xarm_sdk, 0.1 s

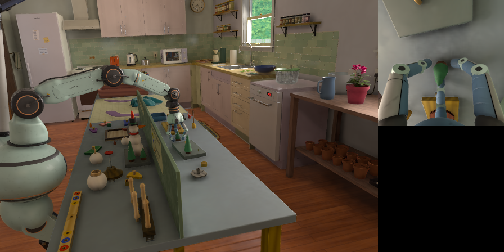R 655 -174 18, 3 -9 -100, -41 91 -10, 44, tips 0 -30 147, 26 16 147, -27 15 147. Base. Camera -349 -1316 554, 66 69 -30, 71 -70 -5
arm.set_servo_cartesian([655.2, -174.0, 18.0, -174.5, -0.6, -155.7])
arm.set_gripper_position(266)
arm.move_thumb(0.0, -29.8, 146.9)
arm.move_index(25.7, 15.7, 146.8)
arm.move_middle(-26.6, 15.2, 147.3)
base.move(0.0, 0.0, 0.0)

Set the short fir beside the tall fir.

arm.set_servo_cartesian([655.5, -173.4, 19.1, -179.0, -0.2, -155.7])
arm.set_gripper_position(262)
arm.move_thumb(0.0, -30.4, 146.1)
arm.move_index(26.0, 14.9, 146.8)
arm.move_middle(-26.1, 14.7, 146.3)
base.move(0.0, 0.1, 0.0)
